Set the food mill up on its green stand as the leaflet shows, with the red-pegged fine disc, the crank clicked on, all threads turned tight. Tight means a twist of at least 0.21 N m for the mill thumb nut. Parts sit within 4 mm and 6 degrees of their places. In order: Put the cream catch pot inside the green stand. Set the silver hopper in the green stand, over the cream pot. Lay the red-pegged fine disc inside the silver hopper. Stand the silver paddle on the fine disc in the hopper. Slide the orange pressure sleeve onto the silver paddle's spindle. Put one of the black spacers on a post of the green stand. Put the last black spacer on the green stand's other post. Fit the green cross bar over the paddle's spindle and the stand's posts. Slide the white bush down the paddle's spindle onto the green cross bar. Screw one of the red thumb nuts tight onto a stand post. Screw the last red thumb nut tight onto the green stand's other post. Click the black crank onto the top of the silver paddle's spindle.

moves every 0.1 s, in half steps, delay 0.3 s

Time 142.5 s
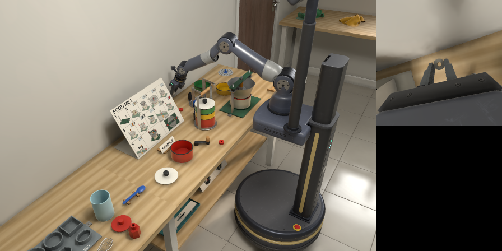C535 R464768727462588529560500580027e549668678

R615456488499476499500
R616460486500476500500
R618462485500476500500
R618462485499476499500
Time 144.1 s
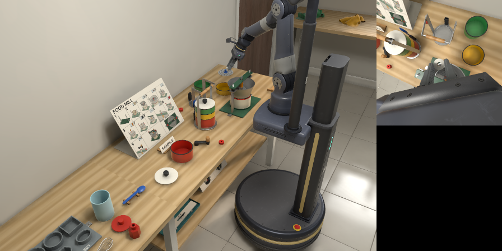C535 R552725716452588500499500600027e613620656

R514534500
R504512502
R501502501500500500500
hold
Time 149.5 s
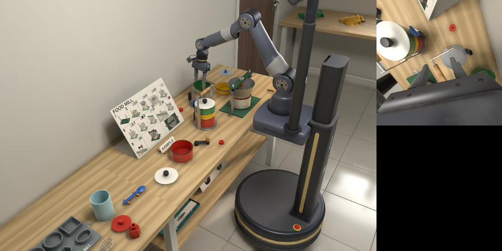C535 R504743705490599488428501569055e571640673

R434584497511460497500
R462606500508472500500
R489608503504484502500
R500594503503490503500
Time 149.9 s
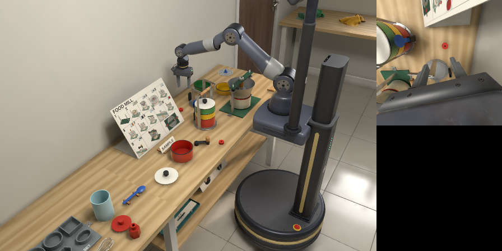C535 R481751704499600495406501534055e553659673

R501570501503494503500
R501538501501496501500
hold
hold
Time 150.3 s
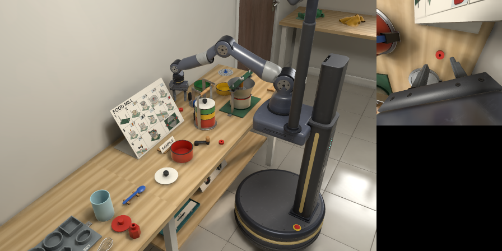C535 R476774703500600499402500518055e544674674

hold
R503498500
hold
hold
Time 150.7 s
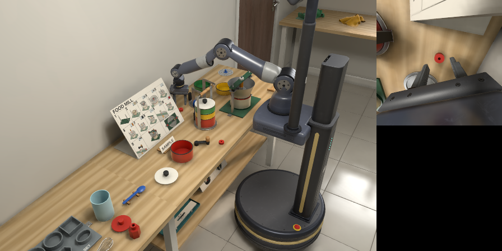C535 R476780704500600500401500516055e543677674

R506498500
hold
R503498500
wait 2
R500526500
R499554501
R500556500
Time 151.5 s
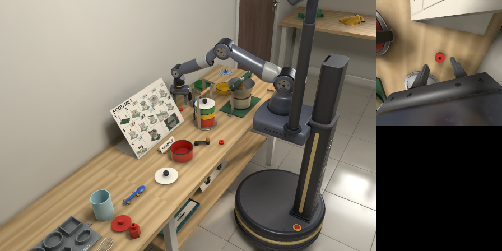C535 R476780704500600500401500516055e543676675

R503538500
R503522500
hold
hold
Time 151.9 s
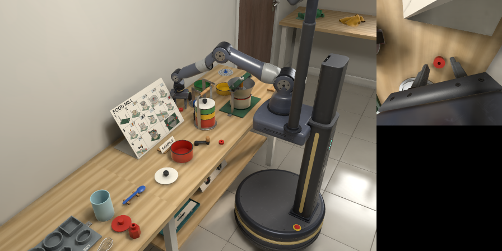C535 R476788704500600500401500516055e541682675

hold
R501498499500500500460
R501498499500500500460
R503498500500500500460
R501498501500500500460
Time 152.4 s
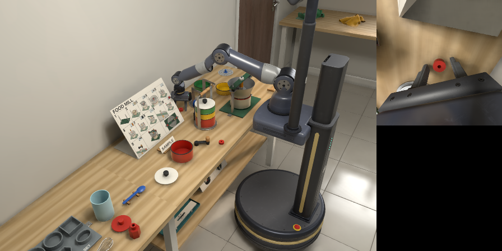C535 R476791704500600500401500516055e541684676

R501498501500500500466
hold
hold
hold
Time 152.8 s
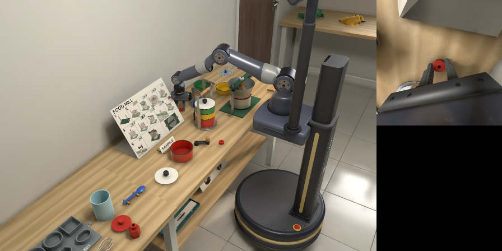C535 R476791704500600500401500516030e541684676

R503496500
R503490500
R503472500
R503444500
R501412499
R503392500
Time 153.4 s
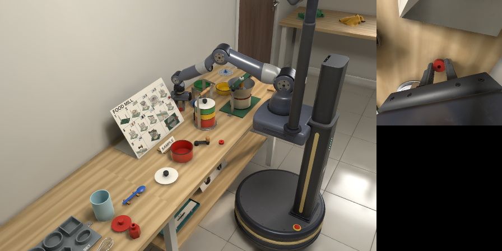C535 R476791704500600500401500516028e541684676

R506380500
R514374503
R532384508
R553394516500498500500
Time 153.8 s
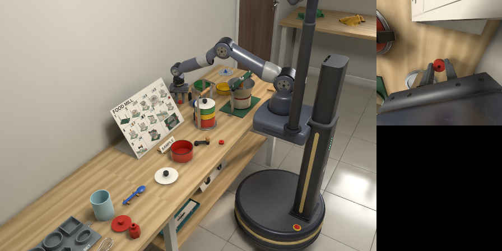C535 R476774704500600500401500516028e544673674

R579414522
R600438527500496500500
R612458531
R618470532499496499500
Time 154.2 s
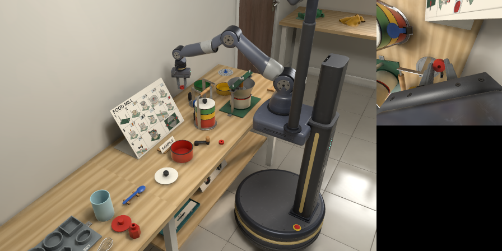C535 R480751705500600500401500516028e554657672

R617476530
R617478533501498499500
R617478533501496499500
R619478533
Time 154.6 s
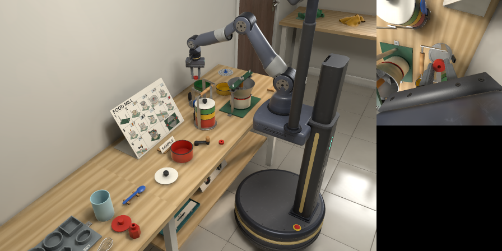C535 R505738712499600500401499513028e571641672

R618478532500498500500
R618478532500498500500
R617476533499496499500
R617476533500496497500
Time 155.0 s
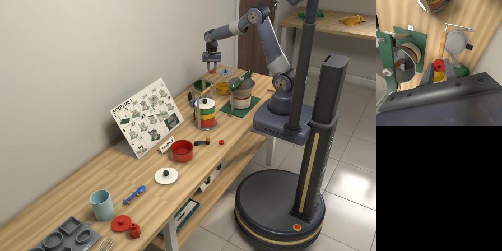C535 R530733719500600500401500511028e586631671

R617478533501496499500
R617478533
R614478533500498500500
R614480533
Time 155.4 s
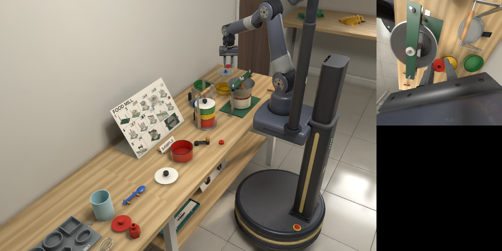C535 R553729726499600500400499509028e600625668

R593498528500498497500
R552532517
R521542508
R506522503
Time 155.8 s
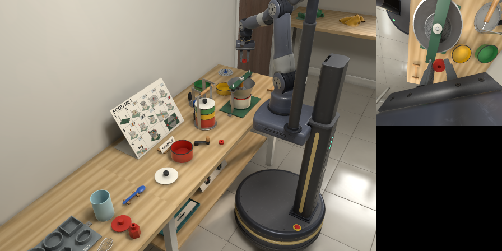C535 R582724734499600500400499507028e611623665

hold
hold
hold
hold
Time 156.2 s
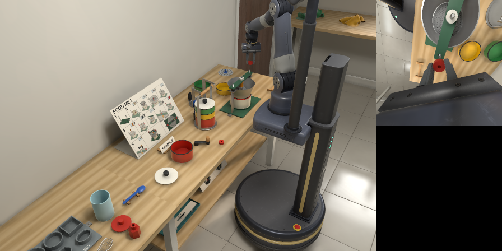C535 R589730736500600500400500506028e612624669

R499500499
hold
R499500499
hold
R500498500
hold
R501506501
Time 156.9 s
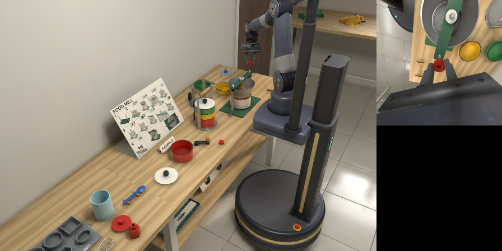C535 R589730736500600500400500506028e612624669

R501518504
R501532504
R501540501
R500536497
R499526493
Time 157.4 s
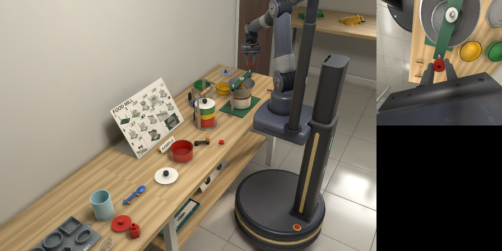C535 R589732737500600500400500506028e611624670

R499516493
R500510497
R501506501
hold
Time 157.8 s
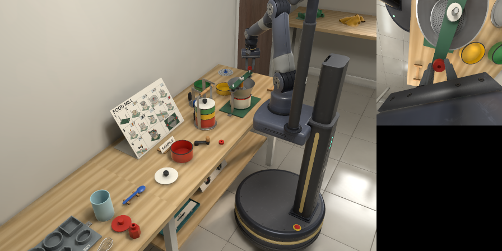C535 R589740736500600500400500506028e610626674

hold
hold
R500510500500480500500
R500518500500472500500
R500514500500526500500
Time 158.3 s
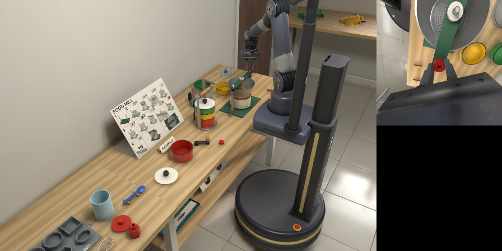C535 R589741736500600500400500506028e609626675

R500504500501586501500
R500504500501616501500
R500504500501620501500
R500504500501622501500
